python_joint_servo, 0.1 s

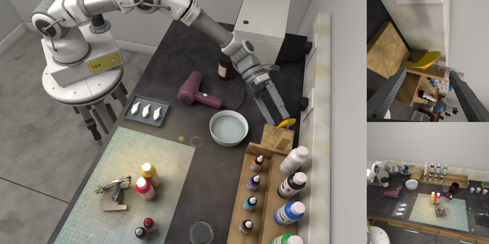R joints -54 67 0 60 86 -51 33, 627 501 116, 94 -4 -34, 34 -2 94, 80. Torso joints 309. Camera 862 87 735, -49 21 -84, 45 89 -4
arm.servo_j([-0.936, 1.177, -0.007, 1.056, 1.500, -0.889, 0.584])
arm.gripper.move(0.080)
torso.move(0.309)

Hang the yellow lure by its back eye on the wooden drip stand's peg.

arm.servo_j([-0.948, 1.149, -0.007, 1.099, 1.496, -0.900, 0.604])
